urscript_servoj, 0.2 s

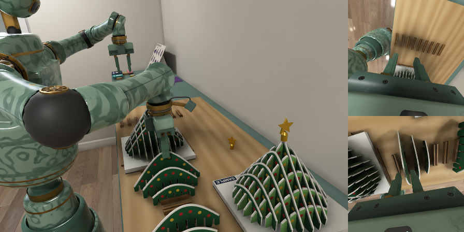R joints 89 58 -88 112 -129 106 21, 441 -273 127, 0 0 -100, 0 -100 0, 24. L joints 112 64 -85 123 150 -127 15, 380 280 277, 0 0 -100, 100 0 0, 40. Torso joints 346. Base. Camera 347 -852 472, 20 90 -38, 97 -25 -8
servoj([1.5492, 1.0092, -1.5337, 1.9628, -2.2551, 1.8487, 0.3661]) # right
rq_move(200) # right
servoj([1.9479, 1.1230, -1.4898, 2.1436, 2.6257, -2.2118, 0.2704]) # left
rq_move(162) # left
set_torso([0.346])
set_base([0.000, 0.000, 0.0000])

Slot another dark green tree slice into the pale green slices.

servoj([1.5538, 1.0026, -1.5368, 1.9525, -2.2512, 1.8580, 0.3576]) # right
rq_move(255) # right
set_base([0.000, 0.000, 0.0001])
